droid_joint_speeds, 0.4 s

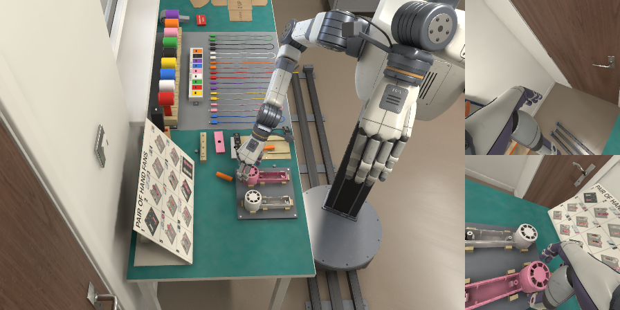R joints -48 28 9 118 8 -37 32, 267 -375 75, 1 1 -100, 97 -24 1, 70, tips 15 4 124, 24 89 125, 6 89 125, -10 41 63, -22 40 56. L joints 126 -3 -83 50 -95 95 -128, 597 -68 758, 0 0 -100, -100 0 0, 96, tips 15 12 123, 21 -106 124, 4 -106 125, -13 -107 122, -28 -104 102. Torso joints 862. Base. Camera 1110 -102 1342, -55 -23 -80, -41 91 2

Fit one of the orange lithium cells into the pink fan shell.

[-0.05, 0.03, 0.05, 0.12, 0.04, -0.08, 0.01, 0.29, 0.000, 0.000, 0.000, 0.000, 0.000, 0.000, 0.000, 0.000, 0.000, 0.000, -0.001, 0.003, 0.002, 0.000, 0.004, 0.00, 0.00, 0.00, 0.00, 0.00, 0.00, 0.00, 0.00, 0.000, 0.000, 0.000, 0.000, 0.000, 0.000, 0.000, 0.000, 0.000, 0.000, 0.000, 0.000, 0.000, 0.000, 0.000, -0.001, 0.000, 0.000, 0.000]
